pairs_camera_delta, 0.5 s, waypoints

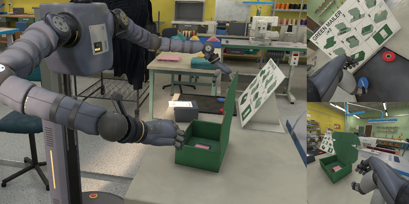R 39 113 893, 21 50 84, 95 -30 -5, 34, tips 15 22 124, 21 71 125, 4 72 125, -12 72 122, -27 74 109. L 390 -94 1698, -3 95 32, -93 -14 34, 76, tips 15 -1 125, 21 -93 125, 4 -93 125, -13 -93 122, -27 -91 108. Base. Camera 591, 2 -94 -34

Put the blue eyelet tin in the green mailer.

R: position x=+0 y=+0 z=+0 grip=-1 thumb thumb_x=+0 thumb_y=+0 thumb_z=+0 index index_x=+0 index_y=+0 index_z=+0 middle middle_x=+0 middle_y=-1 middle_z=+0 ring ring_x=+0 ring_y=+1 ring_z=+0 little little_x=+0 little_y=+0 little_z=+0 | L: position x=+12 y=+10 z=+42 rotation rx=+0.8 ry=-0.2 rz=-0.7 grip=+1 thumb thumb_x=+0 thumb_y=+0 thumb_z=+0 index index_x=+0 index_y=-1 index_z=+0 middle middle_x=+0 middle_y=-1 middle_z=+0 ring ring_x=+0 ring_y=+0 ring_z=+0 little little_x=-1 little_y=-3 little_z=-2
